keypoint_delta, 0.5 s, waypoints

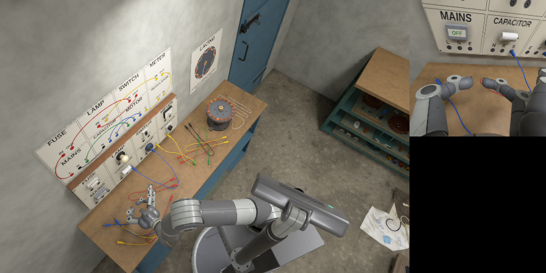R -267 1418 443, -70 38 60, 64 -4 77, 16, tips 0 -21 158, 30 124 157, 0 19 160, -30 122 159. Base. Camera 2381, 6 85 53, 100 -7 0

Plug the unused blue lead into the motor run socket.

R439530424517528502524520507t500500500i500500500m500500500r500503497 B500500500
